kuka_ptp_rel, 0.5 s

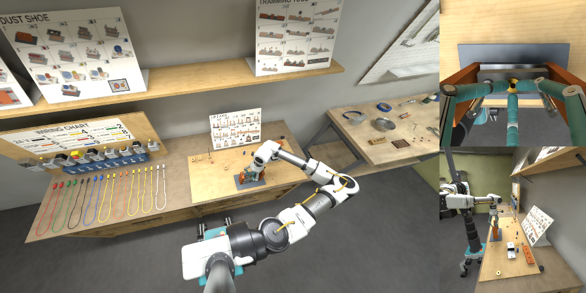R joints 84 79 -92 119 -95 82 -19, 377 -320 106, 1 2 -100, -51 -86 -2, 11, tips 0 -13 199, 10 6 199, -10 6 199. Torso joints 433. Base. Camera 49 -26 1084, 53 -11 -84, -21 -98 -1

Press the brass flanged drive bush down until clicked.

PTP_REL {A1 -0.21, A2 -0.07, A3 -0.13, A4 -0.13, A5 -0.18, A6 -0.28, A7 -0.03}
GRIP(4.0)
SET_thumb({thumb_x 0.0, thumb_y -3.8, thumb_z 2.6})
SET_index({index_x 6.5, index_y 3.4, index_z 3.3})
SET_middle({middle_x -5.5, middle_y 2.7, middle_z 3.4})
